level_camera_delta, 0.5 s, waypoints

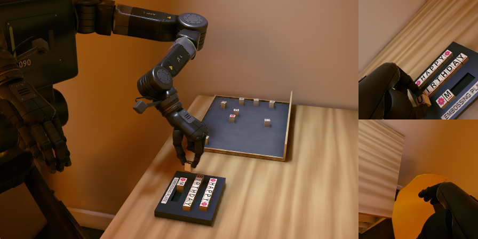R -251 375 695, 0 100 0, 81 0 -59, 96, tips 15 -12 123, 21 106 124, 4 106 125, -13 107 122, -28 104 102. L 27 547 962, 2 100 -1, -88 2 48, 6, tips 15 -32 124, 16 -59 126, 7 -46 63, -10 -43 56, -22 -42 51. Base. Camera 619, 0 41 91, 100 0 0

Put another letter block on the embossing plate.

R499500500 L473512442492475482494t502486496i502514494m500501501r500500500l501501500 B500500500
